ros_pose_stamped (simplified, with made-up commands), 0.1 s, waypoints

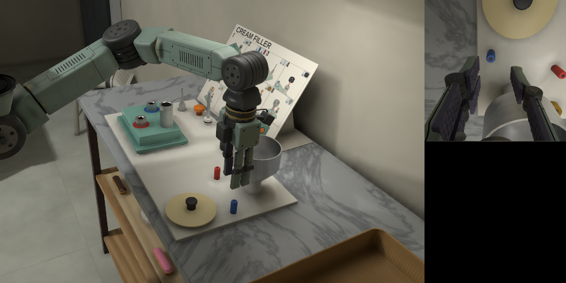R 610 -386 123, -1 1 -100, 17 99 1, 38. Camera 79 -909 664, 56 64 -53, 77 -64 5
pose: {position: {x: 0.6101, y: -0.3858, z: 0.1230}, orientation: {x: -0.086, y: -0.996, z: -0.004, w: 0.003}}
gripper: {position: 0.0378}

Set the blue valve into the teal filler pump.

pose: {position: {x: 0.6123, y: -0.3926, z: 0.0860}, orientation: {x: 0.037, y: -0.999, z: -0.001, w: 0.000}}
